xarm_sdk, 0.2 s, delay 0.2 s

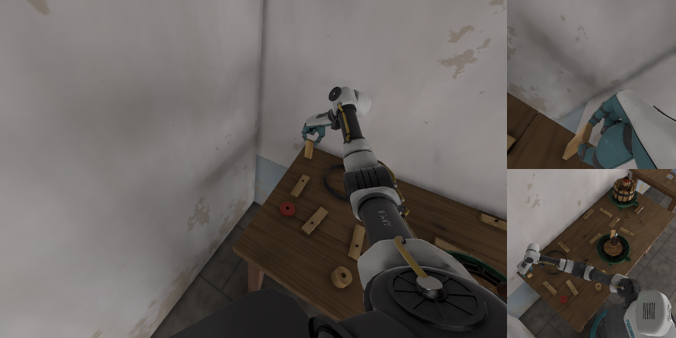R 566 -550 137, 4 -7 -100, 87 49 0, 16, tips 15 25 124, 15 69 126, 6 43 71, -10 40 63, -21 40 57. Base. Head -26 43. Camera 96 -42 632, 61 -32 -72, -44 -90 2
arm.set_servo_cartesian([566.3, -550.3, 136.5, 179.9, 4.6, 119.3])
arm.set_gripper_position(141)
arm.move_thumb(15.1, 25.1, 124.4)
arm.move_index(15.2, 68.7, 125.9)
arm.move_middle(6.2, 43.4, 70.9)
arm.move_ring(-9.8, 40.0, 63.0)
arm.move_little(-21.4, 39.8, 57.0)
base.move(0.0, 0.0, 0.0)
head.move(-25.9, 43.0)

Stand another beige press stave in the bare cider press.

arm.set_servo_cartesian([566.8, -551.7, 143.8, 180.1, 3.8, 119.5])
arm.set_gripper_position(11)
arm.move_thumb(15.7, 28.2, 124.0)
arm.move_index(14.8, 64.3, 125.8)
arm.move_middle(6.1, 43.4, 70.8)
arm.move_ring(-9.8, 40.0, 62.9)
arm.move_little(-21.1, 39.3, 57.3)
base.move(-0.1, -0.1, 0.0)
head.move(-25.9, 43.1)
